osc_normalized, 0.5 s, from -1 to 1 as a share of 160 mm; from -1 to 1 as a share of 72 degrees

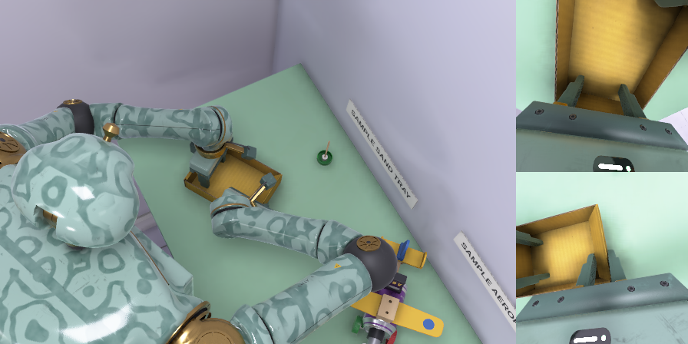R 397 -51 33, 53 9 -84, 16 -99 -1, 23. L 403 86 14, 0 0 -100, -98 -21 0, 63. Base. Camera -59 -370 1383, 35 25 -90, 64 -77 3

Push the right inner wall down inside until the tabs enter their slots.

[0.003, -0.025, -0.036, -0.001, -0.005, 0.002, 1.00, 0.000, 0.000, 0.000, 0.000, 0.000, 0.000, -0.15, 0.000, 0.000, 0.000]
